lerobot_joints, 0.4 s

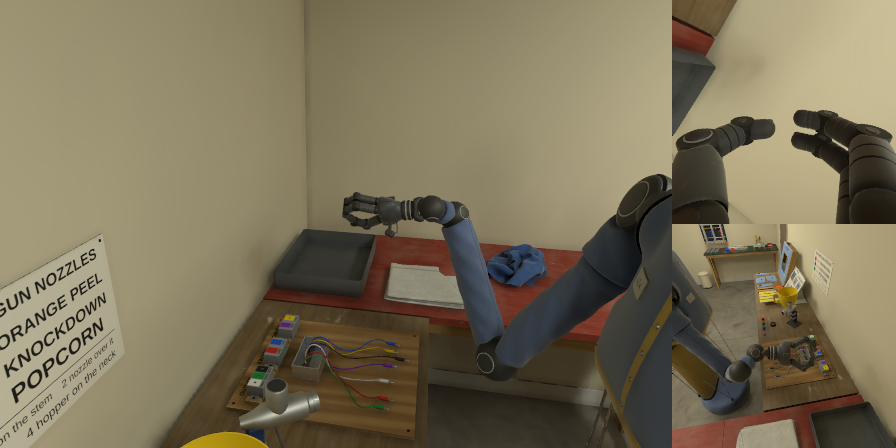R joints 25 8 42 124 -75 -51 10, 808 -509 364, 99 -1 -17, 14 64 75, 20, tips 0 -22 159, 15 20 160, -15 20 160. Torso joints 798. Base. Camera 512 789 842, 23 -91 -36, -97 -25 1
{"j1.pos": 24.8, "j2.pos": 8.4, "j3.pos": 41.9, "j4.pos": 124.1, "j5.pos": -75.3, "j6.pos": -51.4, "j7.pos": 10.2, "grip.pos": 13, "thumb_x.pos": 0.0, "thumb_y.pos": -22.0, "thumb_z.pos": 158.6, "index_x.pos": 15.2, "index_y.pos": 20.2, "index_z.pos": 160.1, "middle_x.pos": -15.2, "middle_y.pos": 20.1, "middle_z.pos": 160.1, "t1.pos": 797.6, "forward.pos": 0.0, "left.pos": 0.0, "turn_left.pos": 0.0}

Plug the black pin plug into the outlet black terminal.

{"j1.pos": 18.8, "j2.pos": 23.8, "j3.pos": 31.3, "j4.pos": 124.5, "j5.pos": -84.5, "j6.pos": -45.9, "j7.pos": 29.0, "grip.pos": 13, "thumb_x.pos": 0.0, "thumb_y.pos": -21.9, "thumb_z.pos": 159.1, "index_x.pos": 15.2, "index_y.pos": 20.4, "index_z.pos": 160.3, "middle_x.pos": -15.2, "middle_y.pos": 20.4, "middle_z.pos": 160.3, "t1.pos": 798.0, "forward.pos": -0.2, "left.pos": 0.0, "turn_left.pos": 0.0}
